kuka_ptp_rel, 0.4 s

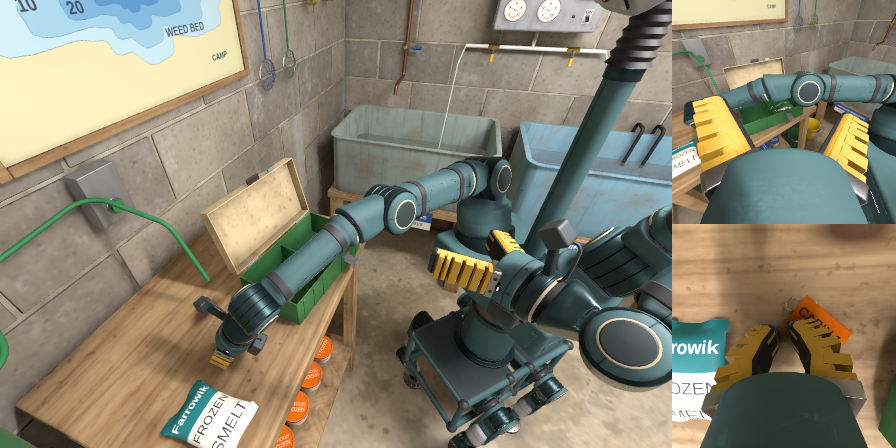R joints -14 81 -5 29 136 -60 66, 814 -76 19, 40 -31 -86, -61 -80 0, 15. L joints 8 6 -4 120 69 79 42, 446 121 332, 13 -99 -7, -98 -11 -19, 87. Torso joints 73. Camera 742 350 639, -32 -72 -62, -91 42 -1

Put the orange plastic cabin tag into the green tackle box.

R: PTP_REL {A1 -0.05, A2 -3.14, A3 1.33, A4 4.14, A5 -0.69, A6 2.65, A7 -3.28}
R: GRIP(13.4)
L: PTP_REL {A1 0.00, A2 -0.08, A3 0.00, A4 0.08, A5 0.00, A6 0.00, A7 -0.02}
